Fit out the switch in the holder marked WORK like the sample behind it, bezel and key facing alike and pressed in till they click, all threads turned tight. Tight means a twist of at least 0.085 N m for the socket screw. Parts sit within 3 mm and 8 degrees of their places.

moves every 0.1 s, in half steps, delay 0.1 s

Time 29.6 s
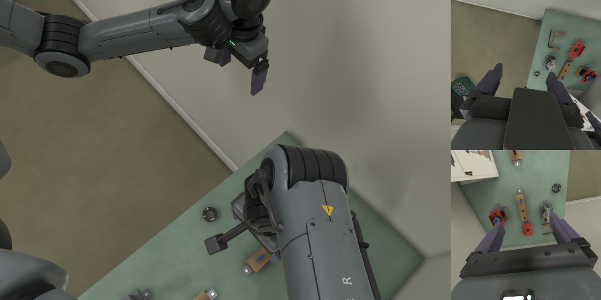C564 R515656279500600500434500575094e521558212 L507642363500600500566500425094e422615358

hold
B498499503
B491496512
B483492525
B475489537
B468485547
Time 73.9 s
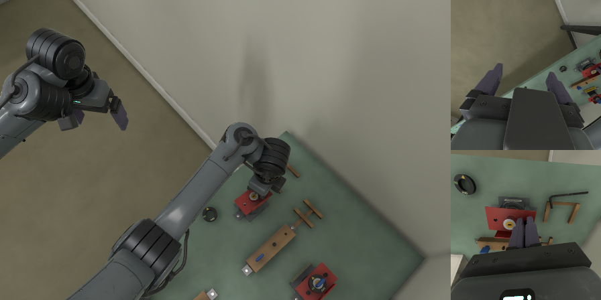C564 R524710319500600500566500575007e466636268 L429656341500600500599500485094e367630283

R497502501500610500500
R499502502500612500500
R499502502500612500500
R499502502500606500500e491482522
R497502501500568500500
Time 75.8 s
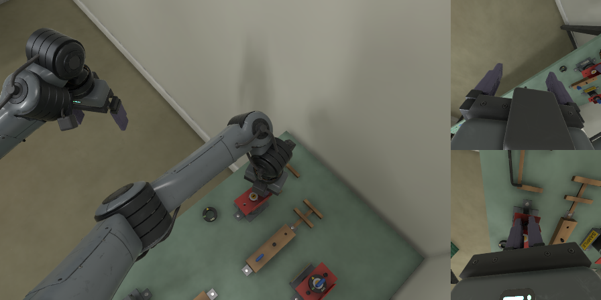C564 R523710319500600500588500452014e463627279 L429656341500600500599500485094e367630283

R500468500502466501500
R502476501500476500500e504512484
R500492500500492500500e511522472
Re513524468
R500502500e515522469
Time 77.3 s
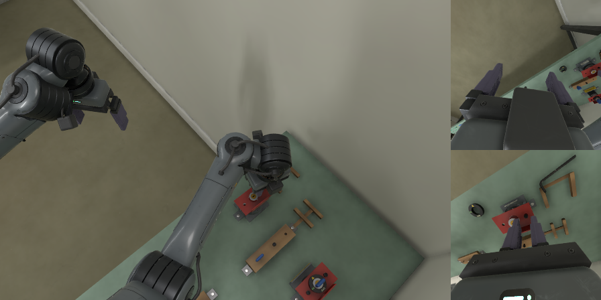C564 R524703318500600500585500553022e473642253 L429656341500600500599500485094e367630283

R504494491502392501500
R502496490502392501500
R502496490500392500500
R503496488500392500500
R503498488500392500500
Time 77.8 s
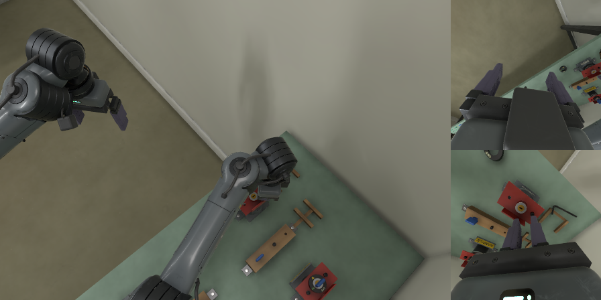C564 R524702315500600500496500600022e472646244 L428657341500600500599500485094e367630283

R503500488500392500500
R502498490499392502500
R502498490499392502500
R504498491500392500500
R503500488500392500500
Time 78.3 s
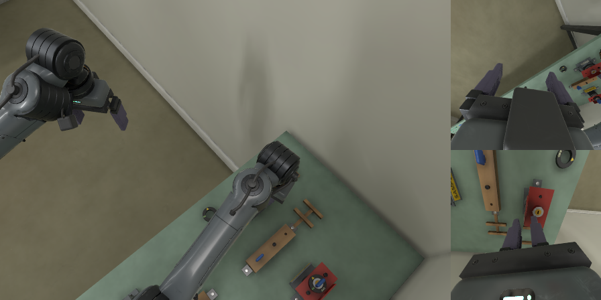C564 R525701312500600500411500546022e470647240 L429656341500600500599500485094e367630283

R503500488500392500500
R503498488502392501500
R502498490500392500500
R502500490500392500500
R503500488500392500500
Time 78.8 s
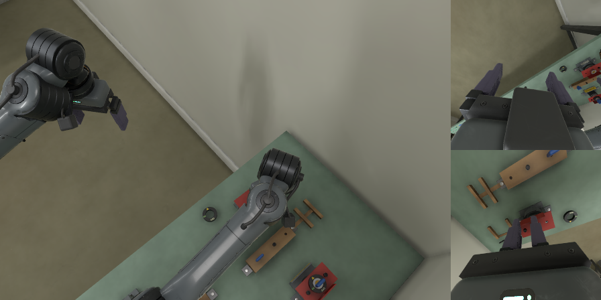C564 R526701309500600500415500447022e469647240 L429657341500600500599500485094e367630283

R503500488500390500500
R503502488500392500500
R505502476500406500500
R512504455500428500500
R515516431499458502500
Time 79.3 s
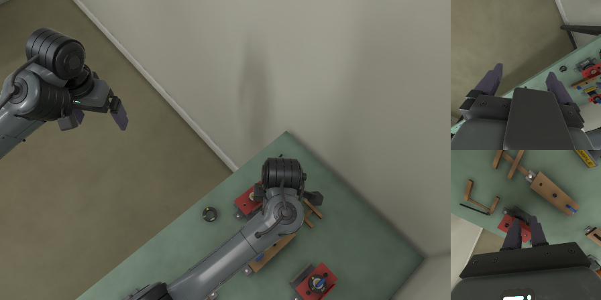C564 R527701305500600500500500400022e469647242 L429656342500600500599500485094e367630283

R517532414499484502500
R515542424
R512546449
R506536474
R502516490
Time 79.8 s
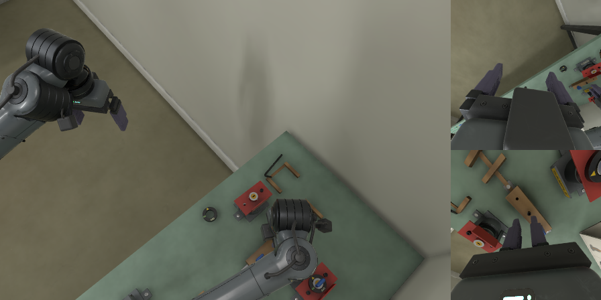C564 R531710286500600500520500402022e469649232 L429657341500600500599500485094e367630283

hold
hold
hold
hold
R501520503500500500495
R499538502
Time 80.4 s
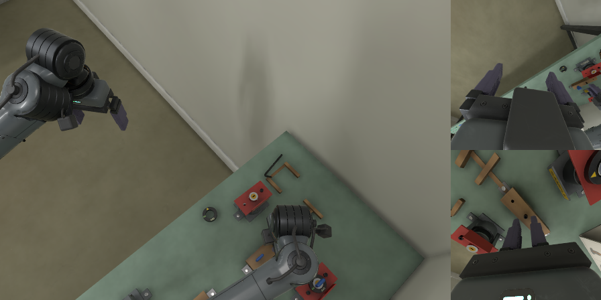C564 R531712285500600500519500402022e470649230 L429657341500600500599500485094e367630283

R501536496
R501526498
R500516500
R500504500501500498500
hold
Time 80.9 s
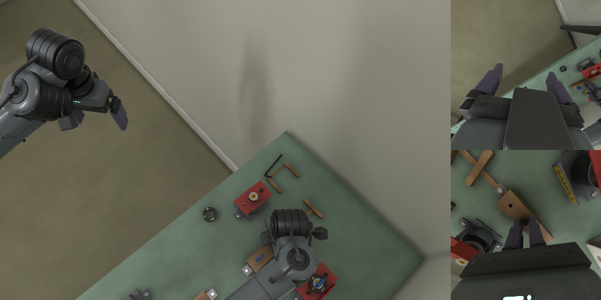C564 R531720285500600500519500402017e476648225 L429657341500600500599500485094e367630283

R500500500500500500483
hold
hold
hold
hold
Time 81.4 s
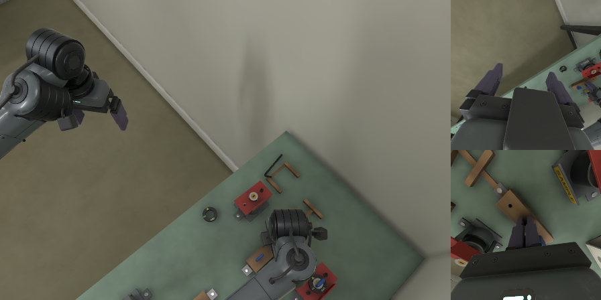C564 R532720285500600500519500402008e476648224 L429657341500600500599500485094e367630283

hold
R496472505
R491444511
R477432530500498500500
R462430547498488499500
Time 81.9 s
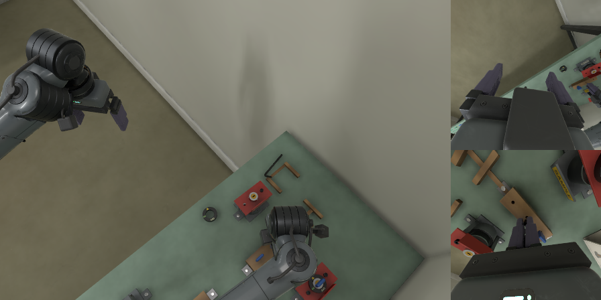C564 R531714286500600501519500402008e472649228 L429657341500600500599500485094e367630283

R451438562498454499500
R446452569497416501500e466488564
R443474572497400501500e482490540
R444498570500400500500e501494518
R461524549502418501500e523498496
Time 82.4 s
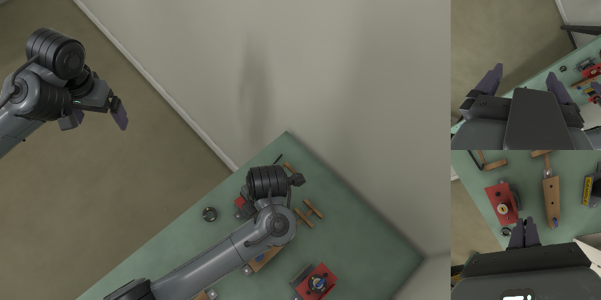C564 R517699303500600499568499426007e461647244 L429656342500600500599500485094e367630283

R481538525502440501500
R494528509502468501500
R499510502502490501500
hold
hold
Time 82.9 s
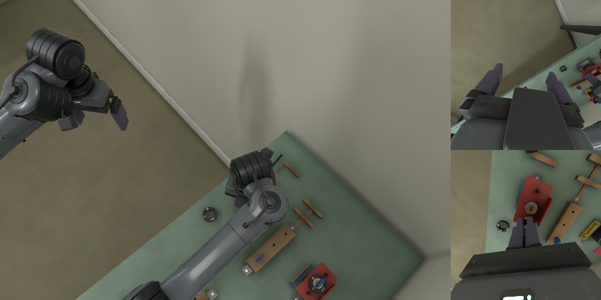C564 R512705310500600501594500466007e468647242 L429657341500600500599500485094e367630283

R501506498
R501514498
R501516498
R500514500500508500500
R500510500499550502500
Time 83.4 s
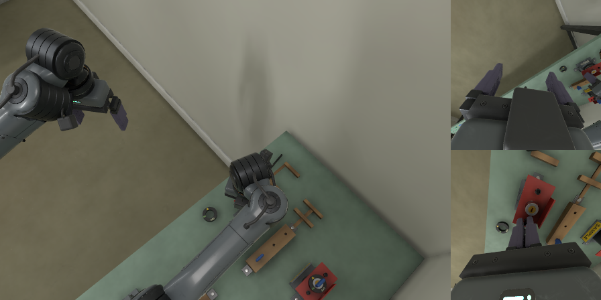C564 R512707309500600500594500466007e470647241 L429657341500600500599500485094e367630283

R500504500500592500500
R499502502500610500500
R499502502500614500500
R499502502500616500500
R499502502500614500500
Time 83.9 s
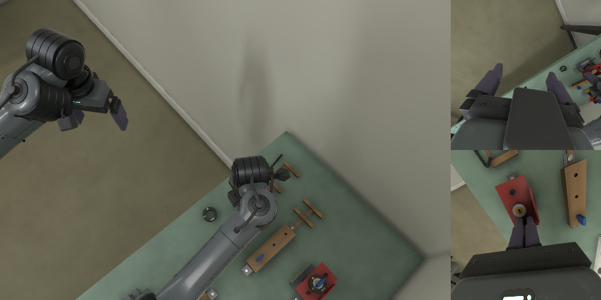C564 R512709309500600500540500408007e467648237 L429657341500600500599500485094e367630283

R499502502500614500500
R499502502500614500500
R500502500501616498500
R500502500501616498500
R500502500502614501500
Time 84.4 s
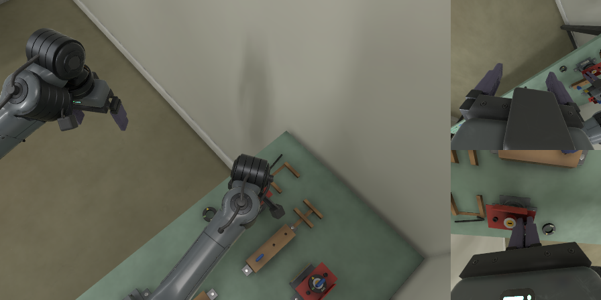C564 R512709309500600500437500422008e463649234 L429657341500600500599500485094e367630283

R500502500502614501500
R497502501500616500500
R498502499500616500500
R498502499500614500500
R497502501499616502500
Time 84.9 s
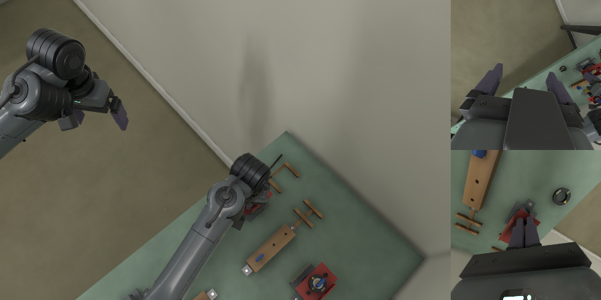C564 R512709309500600500402500521007e463649233 L429656341500600500599500485094e367630283

R497502501499614502500
R497502501500614500500
R497502501500614500500
R497502501502614501500
R497502501502614501500e504492532
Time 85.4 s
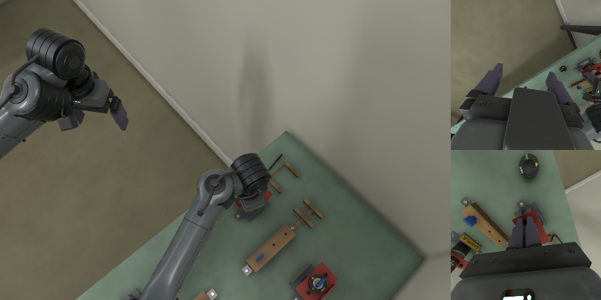C564 R512709309500600500475500597007e464649236 L429657341500600500599500485094e367630283

R497502501499614502500
R499502502499614502500
R500502500500614500500e499494523
R500502500500614500500e496498509
R500502500500614500500e497500501
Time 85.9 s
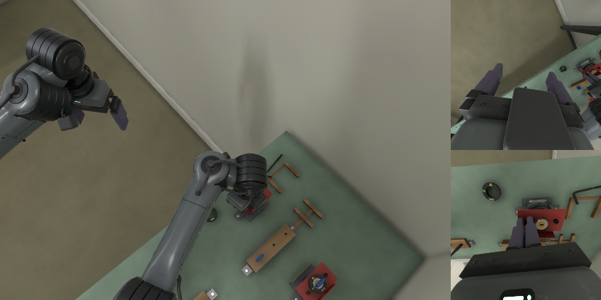C564 R512709309500600500574500567007e465647244 L429656342500600500599500485094e367630283

R498502499500614500500e497500501
R498502499500614500500e498502499
R498502499500614500500e500500500
R498502499500608500510e497500501
R498502499500566500506
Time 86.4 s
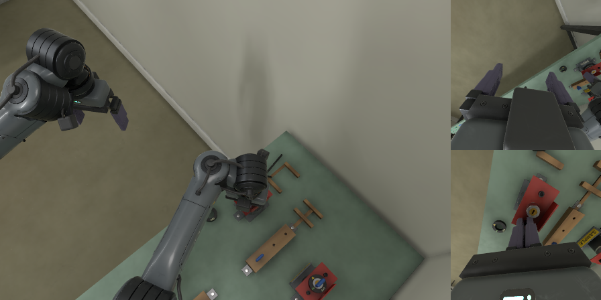C564 R512709309500600500593500464007e465647245 L429657341500600500599500485094e367630283

hold
hold
hold
hold
R502498501500496500500
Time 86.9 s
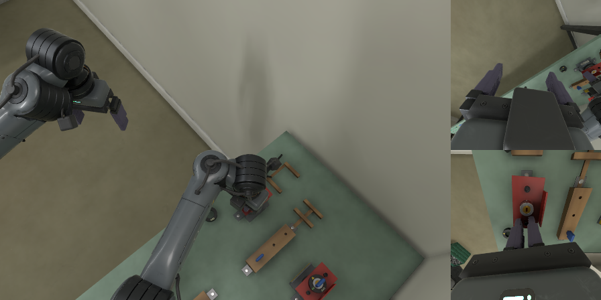C564 R511709309500600500579500439013e465647245 L428657341500600500599500485094e367630283

R502488501500478500500
R500480500500454500500
R500484500500424500500
R500494500500398500500
R500500500500388500500
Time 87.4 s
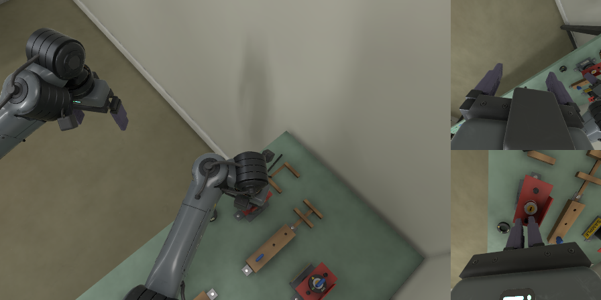C564 R512706309500600500595500470013e468647240 L429656341500600500599500485094e367630283

R498502499500386500500
R500500500500388500500
R500500500499388502500
R500500500501386503500
R500500500502388501500
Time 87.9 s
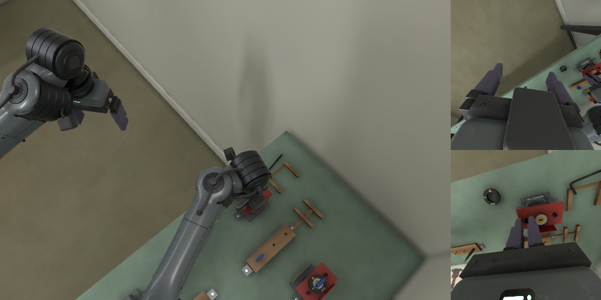C564 R511706309500600499571500571013e465649235 L429657341500600500599500485094e367630283

R500500500500388500500
R500500500500386500500
R500500500502386501500
R500500500502388501500
R500500500500388500500
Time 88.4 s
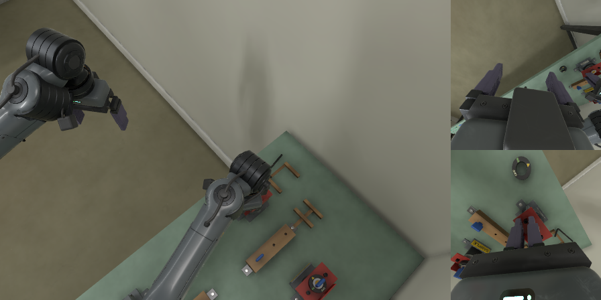C564 R511706309500600500469500595013e463649233 L429656341500600500599500485094e367630283

R502500501500386500500
R500500500500386500500
R499500502500388500500
R500500500500388500500
R500500500500386500500
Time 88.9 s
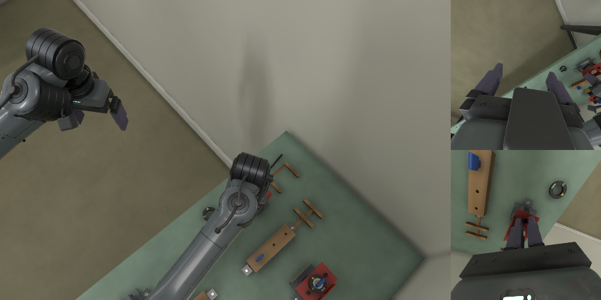C564 R511706309500600500401500517013e463649234 L429657341500600500599500485094e367630283

R500500500500386500500
R500500500500388500500e514494523
R500500500500388500500
R502500501500388500500
R500500500497388501500
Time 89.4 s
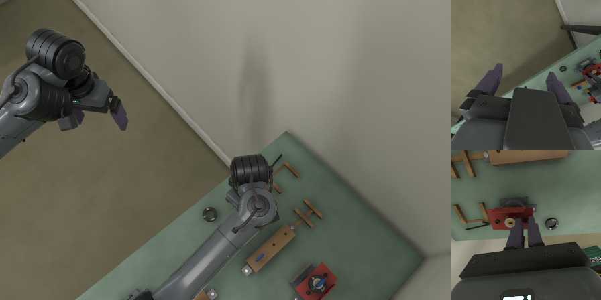C564 R511706309500600500440501420013e466648239 L429657341500600500599500485094e367630283

R500498500497386501500e509494515
R500500500500386500500e501498503
R498504499500392500500e503500499
R501512498500412500500
R500518500500440500486e522498489
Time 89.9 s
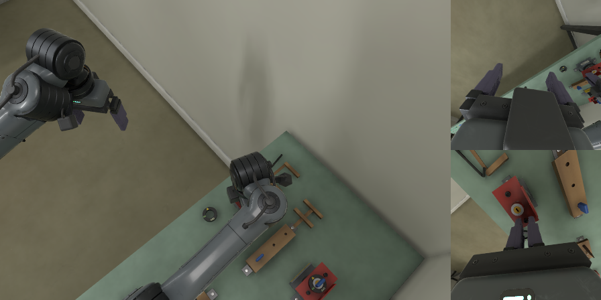C564 R511706309500600500542500409013e468647242 L428657341500600500599500485094e367630283

R501514498500470500500e513500490
R498506499e504500495
hold
hold
hold
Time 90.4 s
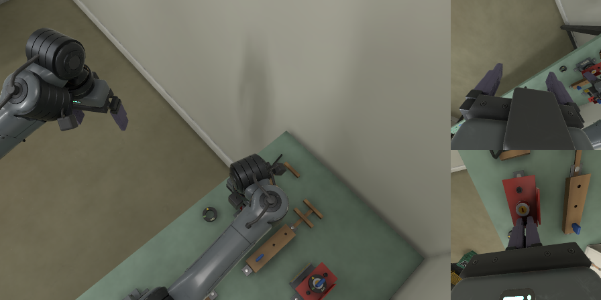C564 R512709309500600500566499425008e472647240 L429656341500600500599500485094e367630283

R499500502500548500500
R499500502502596501500
R499500502502612501500
R500500500500614500500
R500500500500614500500
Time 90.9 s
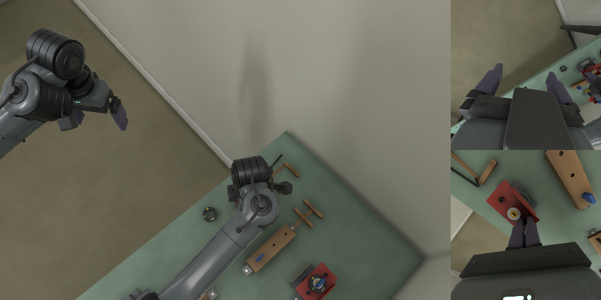C564 R512709309500600500504500400008e468648238 L429657341500600500599500485094e367630283

R500500500500614500500
R500500500500614500500
R500500500500612500500
R498500499500612500500
R498500499500612500500
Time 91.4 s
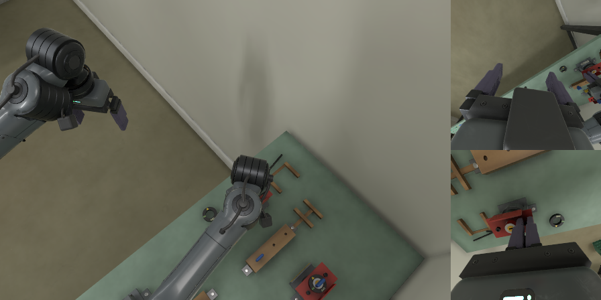C564 R512709310500600500413500451008e464649235 L429657341500600500599500485094e367630283

R500500500500612500500
R500500500500612500500
R500500500500614500500
R500500500500614500500
R500500500500612500500
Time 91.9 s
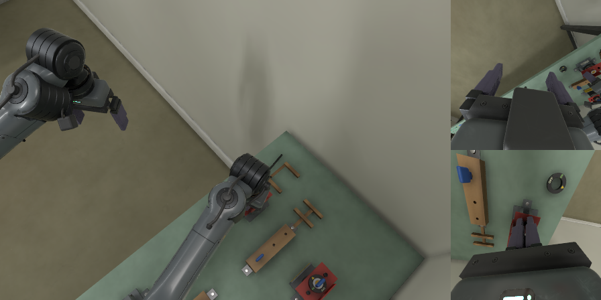C564 R512709309500600500416500554008e463650233 L429656341500600500599500485094e367630283

R500500500502612501500
R497500501500612500500
R497500501500612500500
R497500501502612501500
R499500502500612500500
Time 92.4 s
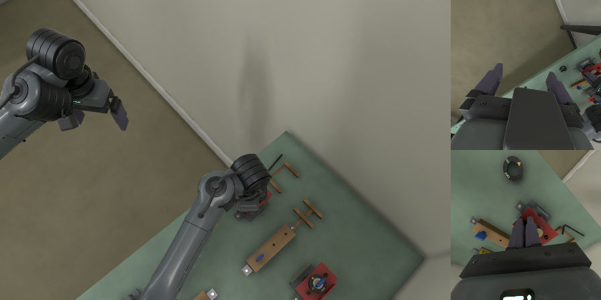C564 R512709309500600500509500600009e464649235 L429657341500600500599500485094e367630283

R502500501499614502500
R502500501500614500500
R500502500500612500500
R500502500500612500500
R500502500500612500500e501494520
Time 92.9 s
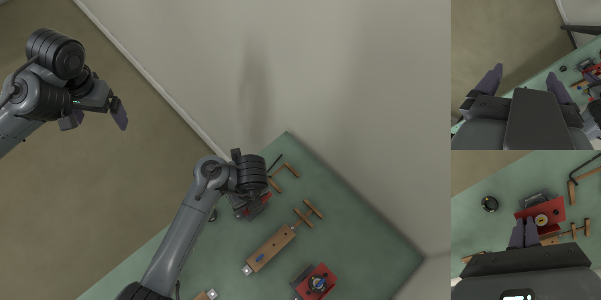C564 R512709309500600500593500538008e465647242 L429657341500600500599500485094e367630283

R500502500500612500500e501498503
R500502500500612500500e501500498
R498502499500606500510e499500497
R498502499500564500506
R498502499500522500500
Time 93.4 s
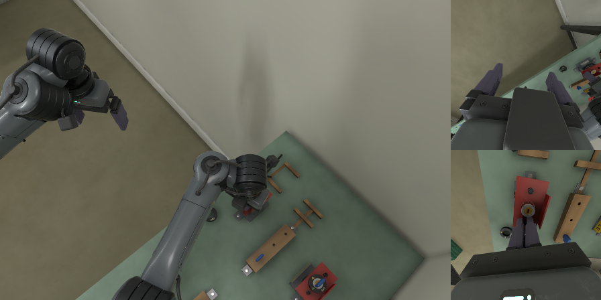C564 R512709309500600500582500442007e465647244 L429656341500600500599500485094e367630283

R498502499
R500498500500496500500
R502486501500478500500
R502478501500454500500
R501484498500422500500
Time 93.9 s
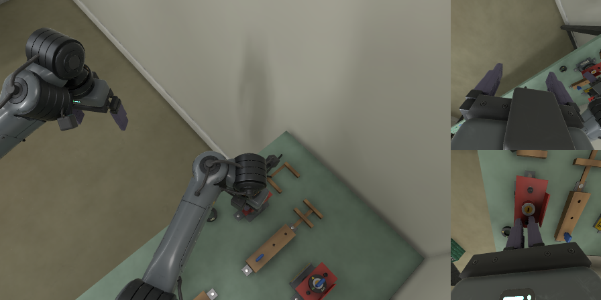C564 R511707310500600500586500449013e466647244 L428656341500600500599500485094e367630283

R498496499500398500500
R500500500500388500500
R500500500500386500500
R500498500500388500500
R500500500500388500500
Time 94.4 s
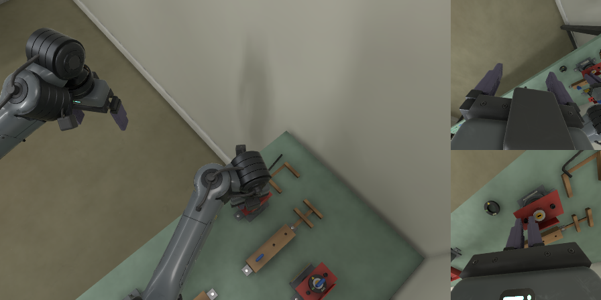C564 R512706309500600500590500544013e466649237 L429656341500600500599500485094e367630283

R500500500500386500500
R500500500500388500500
R500500500499388502500
R500500500501386503500
R500500500502386501500
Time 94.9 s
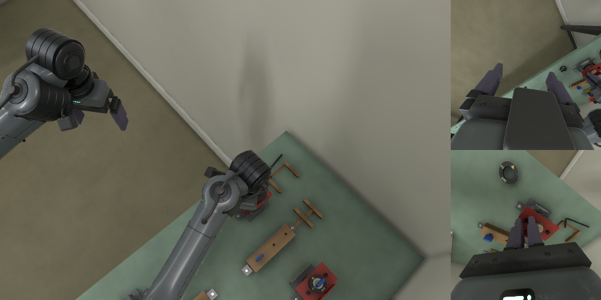C564 R512706309500600500502500600013e464649233 L429657341500600500599500485094e367630283

R500500500500386500500
R500500500500388500500
R501500503500388500500
R500500500500386500500
R500500500500386500500
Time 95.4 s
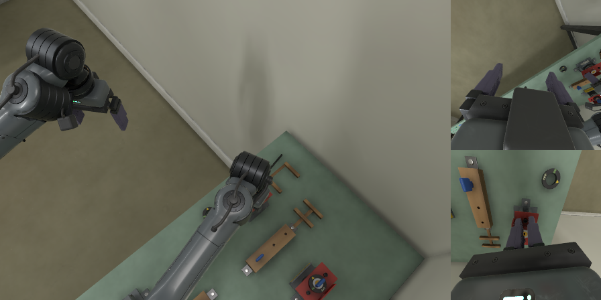C564 R512706309500600500412500548013e463650234 L429657341500600500599500485094e367630283

R500500500500388500500
R500500500500388500500
R500500500499388502500e511494522
R500500500499386502500
R500500500500386500500
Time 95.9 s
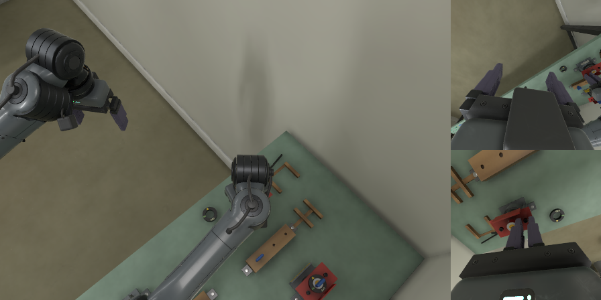C564 R512706309500600500417500444013e464649237 L429656341500600500599500485094e367630283

R500500500500388500500
R500500500500388500500
R502498501500386500500e513494516
R500500500500386500500e505498509
R498504499499392502500e504498501
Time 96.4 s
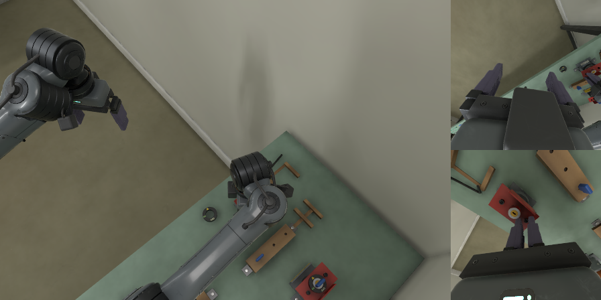C564 R512706309500600500513500401013e468647242 L429657341500600500599500485094e367630283

R500512500500414500500e512498492
R500520500500440500486e525498486
R501516498500468500500e519500490
hold
hold
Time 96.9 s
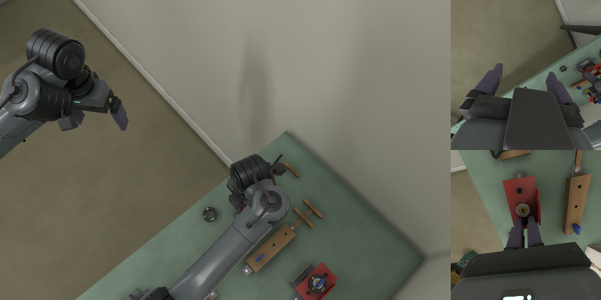C564 R512709309500600500566500425009e472647240 L429657341500600500599500485094e367630283

hold
hold
hold
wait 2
R499500502500546500500
R499502502500594500500
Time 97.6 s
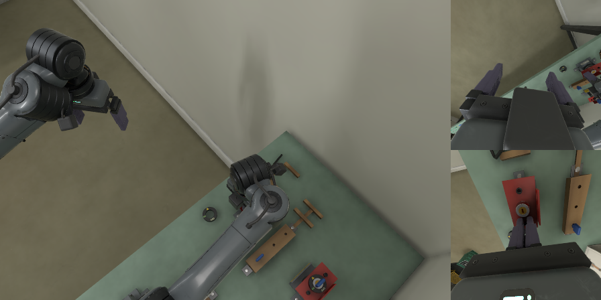C564 R512709309500600500566500425008e472647240 L429657341500600500599500485094e367630283

R497502501500610500500
R498502499500610500500
R497502501500610500500
R497502501500610500500
R500502500502612501500
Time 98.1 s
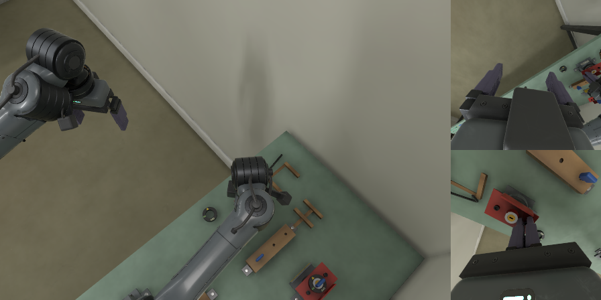C564 R512709309500600499475500403008e466649236 L429657341500600500599500485094e367630283

R500502500502612501500
R500502500500610500500
R498502499500610500500
R498502499500610500500
R498502499500610500500
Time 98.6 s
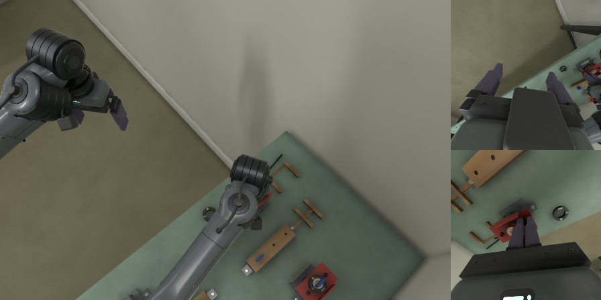C564 R512709309500600500403500474007e463649234 L429657341500600500599500485094e367630283

R498502499499610502500
R498502499501612503500
R498502499500610500500
R498502499500608500500
R497502501500608500500
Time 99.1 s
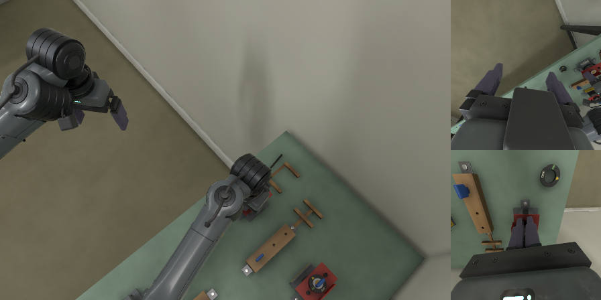C564 R512709309500600500430500572007e463650234 L429656341500600500599500485094e367630283

R499502502500608500500
R499502502500608500500
R497502501500610500500
R497502501502610501500
R500502500502610501500
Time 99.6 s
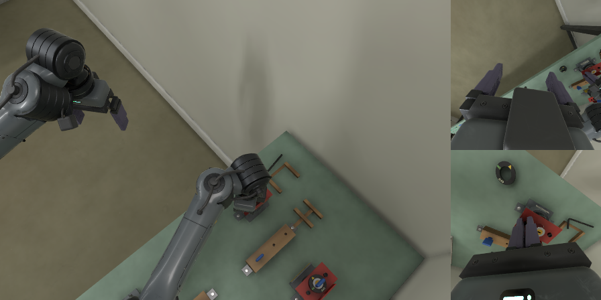C564 R511709309500600500527500596008e464649237 L429657341500600500599500485094e367630283

R500502500500610500500
R500502500500608500500
R500502500500608500500
R500502500500608500500e500496515
R500502500500608500500e500500500
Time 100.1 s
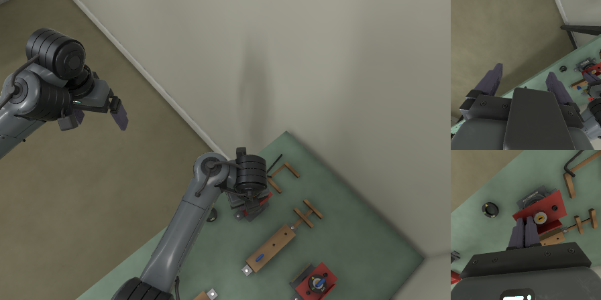C564 R512709309500600500597500523007e464647245 L429656341500600500599500485094e367630283

R498502499500608500500e499500497
R498502499500610500500e500498500
R498502499499608502500e499498502
R498502499499610502500e500496511
R498502499500602500510e498496514
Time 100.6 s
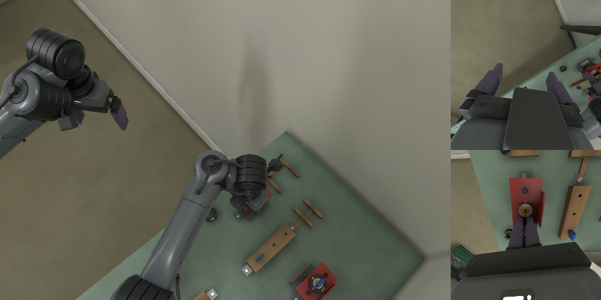C564 R512709309500600500569500428007e465647245 L429656341500600500599500485094e367630283

R497502501500562500506
R497502501500522500500
hold
R500498500500494500500
R504486500500476500500
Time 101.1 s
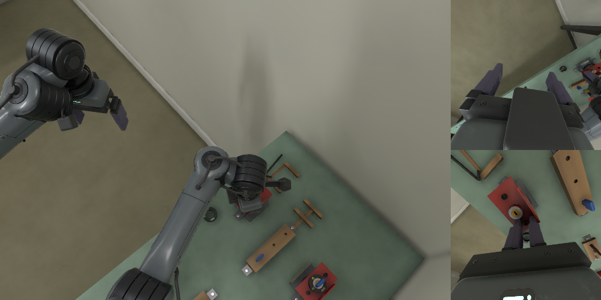C564 R511710309500600500526500403013e464646248 L428657341500600500599500485094e367630283

R503476499500454500500
R500482500500424500500
R498494499500400500500
R500500500499390502500
R500500500499390502500
